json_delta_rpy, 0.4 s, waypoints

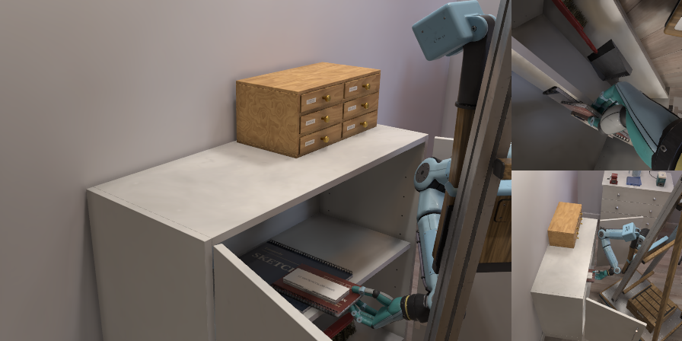R 455 314 460, 53 80 28, 18 22 -96, 9, tips 15 34 124, 21 59 126, 4 59 126, -12 57 121, -27 55 108. Camera -793 647 1270, 94 -6 -35, -6 -100 0

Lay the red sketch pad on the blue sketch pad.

{"arm": {"position": {"x": 0.1, "y": -0.4, "z": -0.6}, "grip": 0.36, "thumb": {"thumb_x": 0.0, "thumb_y": -13.9, "thumb_z": 0.2}, "index": {"index_x": 0.1, "index_y": 13.7, "index_z": -0.2}, "middle": {"middle_x": 0.1, "middle_y": 14.0, "middle_z": -0.2}, "ring": {"ring_x": 0.0, "ring_y": 15.6, "ring_z": 0.6}, "little": {"little_x": -1.6, "little_y": 18.6, "little_z": 1.2}}}
